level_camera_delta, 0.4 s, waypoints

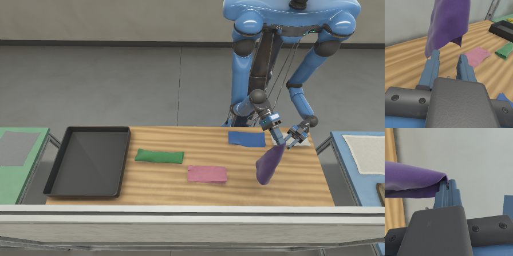R 393 802 443, 40 33 -85, 15 -94 -30, 2. L 537 1035 555, -76 10 -64, -64 -1 76, 31. Base. Camera 1278, 1 84 54, 100 -1 0

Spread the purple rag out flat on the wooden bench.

R500487496499518499501 L487519496494505508500 B500500500
